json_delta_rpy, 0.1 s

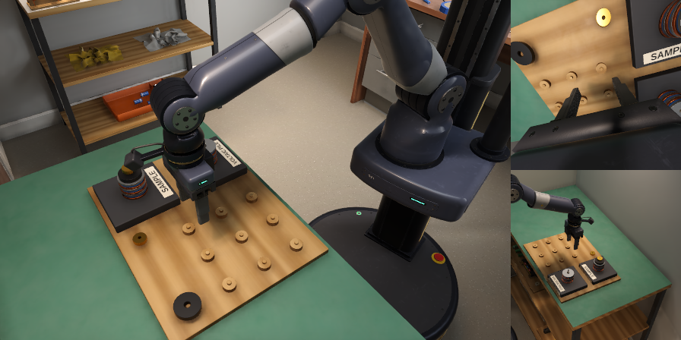R 577 -210 97, -1 1 -100, -24 -97 -1, 62. Base. Camera 885 209 656, -56 -48 -68, -66 75 1

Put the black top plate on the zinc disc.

{"arm": {"position": {"x": 16.9, "y": 14.9, "z": -4.2}, "rotation": {"roll": -0.2, "pitch": 0.0, "yaw": 0.0}}}
